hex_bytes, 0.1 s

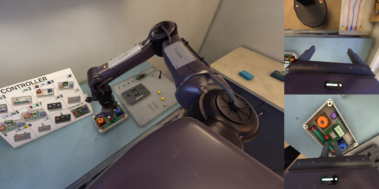R -173 588 316, 0 100 0, -6 0 100, 17. L -396 418 -79, 0 100 0, -85 0 -53, 110. Base. Head -46 52. Camera 650, 0 78 62, 100 0 0

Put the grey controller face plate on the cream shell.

7A28907C180A7FF9E97C7800800800800800800000800800800800800
